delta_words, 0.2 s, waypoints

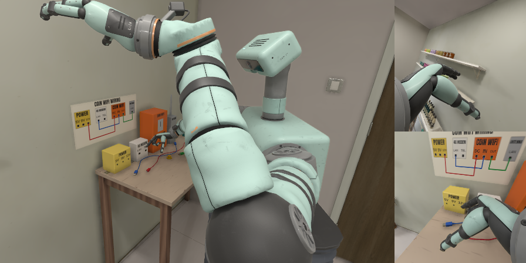R -190 496 1089, -38 73 -56, -85 -3 52, 61, tips 13 -11 103, 13 89 104, 5 37 62. L -202 -24 424, -79 19 58, 61 38 70, 81, tips 13 10 103, 18 -89 104, 3 -89 105. Base. Camera 641, 2 33 94, 100 -7 0

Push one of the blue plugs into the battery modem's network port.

R down 3 near 5 tipnear 3 ccw 1 close 1t500500500i501500500m500500500 L right 0 B500500500
